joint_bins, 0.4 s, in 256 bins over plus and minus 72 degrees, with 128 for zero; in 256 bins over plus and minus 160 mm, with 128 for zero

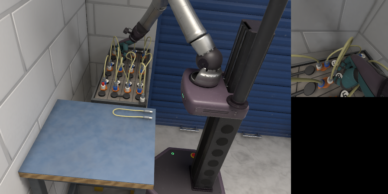R joints 37 46 -16 96 77 31 -63, 492 -346 68, 13 34 -93, 76 -64 -13, 11, tips 15 29 124, 15 65 125, 6 44 74, -10 40 67, -21 39 62. Torso joints 717. Base. Camera 344 962 792, -2 -79 -61, -100 -5 9

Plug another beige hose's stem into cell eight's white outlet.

130 138 128 115 120 140 136 29 128 128 128 128 128 128 128 128 128 128 128 128 128 128 127 128 128 128 128
